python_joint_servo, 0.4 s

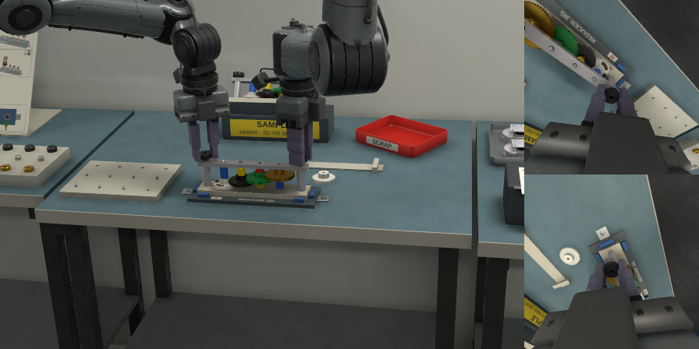R joints -7 1 -25 90 18 -83 112, 354 -107 88, 0 0 -100, -97 25 0, 23. L joints 24 18 -57 79 -71 -58 -29, 353 77 87, 0 0 -100, -50 87 0, 23. Torso joints 685. Base. Camera -1122 -388 693, 89 22 -39, 22 -98 -4
right.servo_j([-0.119, 0.015, -0.444, 1.575, 0.321, -1.457, 1.950])
right.gripper.move(0.023)
left.servo_j([0.424, 0.314, -0.997, 1.383, -1.234, -1.012, -0.510])
left.gripper.move(0.023)
torso.move(0.685)
base.move(0.000, 0.000, 0.000)

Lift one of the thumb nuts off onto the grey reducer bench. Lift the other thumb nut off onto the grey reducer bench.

right.servo_j([-0.108, 0.061, -0.403, 1.584, -0.126, -1.462, 1.398])
right.gripper.move(0.014)
left.servo_j([0.232, 0.224, -0.690, 1.398, -1.188, -1.224, 0.153])
left.gripper.move(0.014)
